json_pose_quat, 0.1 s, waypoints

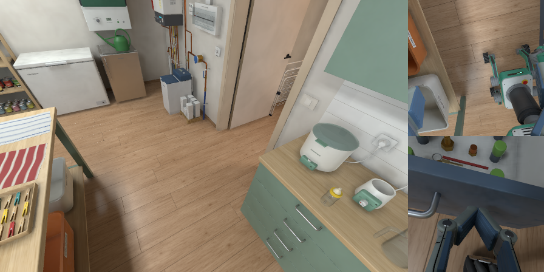R 294 -281 138, 0 -70 -71, -100 -2 2, 0. L 580 223 903, 0 0 -100, 0 -100 0, 116. Base. Camera 1339 1779 1625, -63 39 -67, 49 87 4
{"right": {"position": [0.294, -0.281, 0.138], "rotation": [0.272, 0.664, -0.645, 0.264], "gripper": 0.000}, "left": {"position": [0.580, 0.223, 0.903], "rotation": [0.000, 1.000, 0.000, -0.001], "gripper": 0.116}, "base": [0.000, 0.000, 0.000]}

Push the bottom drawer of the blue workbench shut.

{"right": {"position": [0.296, -0.340, 0.138], "rotation": [0.262, 0.683, -0.633, 0.252]}, "left": {"position": [0.580, 0.222, 0.904], "rotation": [0.000, 1.000, 0.000, 0.000]}}
